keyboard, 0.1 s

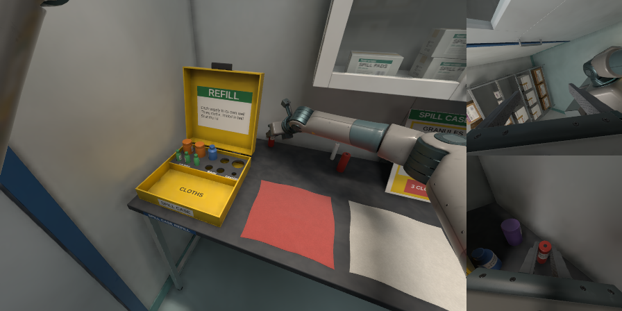R 182 442 770, -19 64 74, 97 0 25, 28. L -291 -156 -105, -22 73 -64, 37 67 64, 128. Base. Head -2 36. Camera 510, 0 59 81, 100 0 0

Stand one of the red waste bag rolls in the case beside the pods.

R> d1 r3 s12 q1 x3
